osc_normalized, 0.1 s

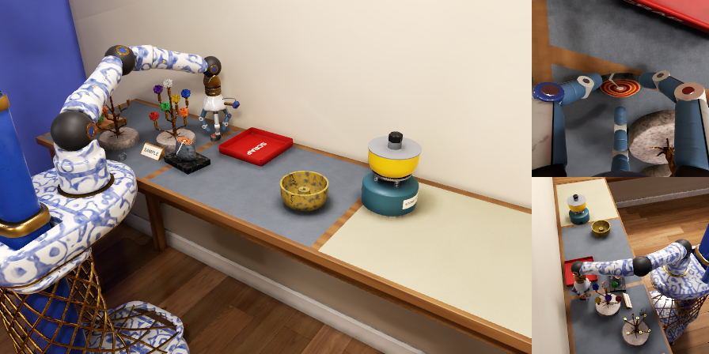R 646 -45 883, 1 1 -100, -94 34 -1, 52, tips 0 -34 147, 30 17 146, -30 17 146. Base. Camera -694 -1073 1631, 74 45 -50, 50 -86 -3

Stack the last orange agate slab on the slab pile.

[0.002, 0.002, -0.030, 0.000, 0.000, 0.000, 0.35, 0.000, 0.006, -0.003, -0.007, -0.004, -0.003, 0.000, 0.000, 0.000, 0.000, 0.000, 0.000]
